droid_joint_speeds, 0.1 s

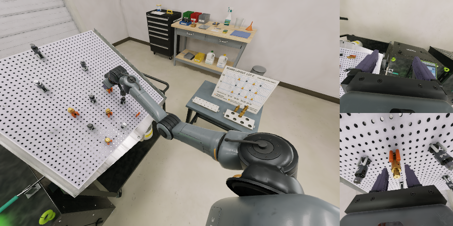R joints 56 7 11 58 -11 -64 0, 830 -370 1151, 78 -3 -63, 4 100 0, 45. L joints -11 146 40 115 -75 55 149, 383 261 1338, 0 0 -100, 0 100 0, 94. Torso joints 484. Base. Head -60 52. Camera 198 -65 1611, 31 -53 -79, -86 -51 0

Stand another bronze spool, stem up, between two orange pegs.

[-0.09, -0.03, 0.12, 0.45, -0.11, -0.36, 0.02, 0.52, 0.00, 0.00, 0.00, 0.00, 0.00, 0.00, 0.00, 0.00, 0.000, 0.000, 0.000, 0.00, 0.00, 0.00]
